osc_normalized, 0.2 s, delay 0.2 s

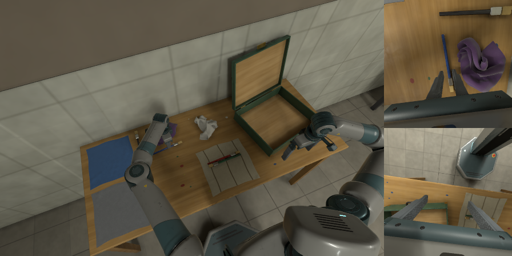R 371 -368 249, 0 0 -100, 0 100 0, 128. L 768 195 52, -1 0 -100, 100 6 -1, 27. Base. Camera 139 231 1168, 52 -16 -84, -36 -93 -4

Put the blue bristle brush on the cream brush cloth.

[0.000, 0.000, 0.000, 0.000, 0.000, 0.000, -1.00, 0.003, 0.002, -0.082, 0.000, 0.000, 0.000, 0.58, 0.000, 0.000, 0.000]
